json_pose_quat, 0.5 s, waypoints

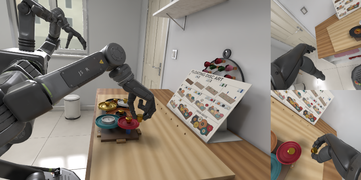R 403 -481 145, 0 0 -100, 93 -36 0, 19, tips 14 29 124, 24 63 125, 6 63 125, -10 43 56, -22 42 51. L 279 248 348, 0 0 -100, -100 0 0, 96, tips 15 12 123, 21 -106 124, 4 -106 125, -13 -107 122, -28 -104 102. Base. Camera 158 -883 372, 46 84 -27, 89 -46 7
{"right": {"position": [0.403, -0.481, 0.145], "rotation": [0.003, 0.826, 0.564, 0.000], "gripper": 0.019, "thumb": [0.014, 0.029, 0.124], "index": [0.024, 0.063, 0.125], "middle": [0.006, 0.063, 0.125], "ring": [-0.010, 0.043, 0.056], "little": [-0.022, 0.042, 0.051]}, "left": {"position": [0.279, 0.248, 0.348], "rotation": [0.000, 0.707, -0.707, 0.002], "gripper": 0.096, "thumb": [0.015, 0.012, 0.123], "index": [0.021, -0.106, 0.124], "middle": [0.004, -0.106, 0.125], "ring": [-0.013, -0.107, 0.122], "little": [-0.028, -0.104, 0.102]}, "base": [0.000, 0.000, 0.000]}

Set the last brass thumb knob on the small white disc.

{"right": {"position": [0.379, -0.428, 0.144], "rotation": [0.000, 0.530, 0.848, -0.001], "gripper": 0.004, "thumb": [0.015, 0.042, 0.121], "index": [0.023, 0.056, 0.123], "middle": [0.006, 0.057, 0.123], "little": [-0.021, 0.042, 0.051]}}
